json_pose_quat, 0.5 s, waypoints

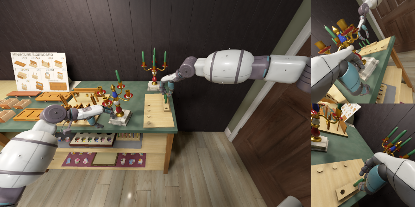R 789 -376 114, 3 1 -100, 95 31 3, 23, tips 22 36 154, 34 79 155, 9 80 154. L 770 41 43, 13 -34 -93, -30 88 -36, 61, tips 22 -17 153, 30 -99 154, 6 -99 154. Base. Head -24 40. Camera 215 -35 569, 70 -32 -64, -41 -91 0
{"right": {"position": [0.789, -0.376, 0.114], "rotation": [0.008, 0.586, 0.810, 0.014], "gripper": 0.023, "thumb": [0.022, 0.036, 0.154], "index": [0.034, 0.079, 0.155], "middle": [0.009, 0.080, 0.154]}, "left": {"position": [0.770, 0.041, 0.043], "rotation": [0.037, -0.161, 0.970, -0.180], "gripper": 0.061, "thumb": [0.022, -0.017, 0.153], "index": [0.030, -0.099, 0.154], "middle": [0.006, -0.099, 0.154]}, "base": [0.000, 0.000, 0.000], "head": [-0.422, 0.690]}

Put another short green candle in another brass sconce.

{"right": {"position": [0.791, -0.376, 0.088], "gripper": 0.021, "thumb": [0.022, 0.038, 0.154], "index": [0.034, 0.078, 0.155], "middle": [0.009, 0.079, 0.154]}, "left": {"position": [0.769, 0.041, 0.026], "rotation": [0.025, -0.160, 0.974, -0.161], "gripper": 0.046, "middle": [0.007, -0.090, 0.155]}}
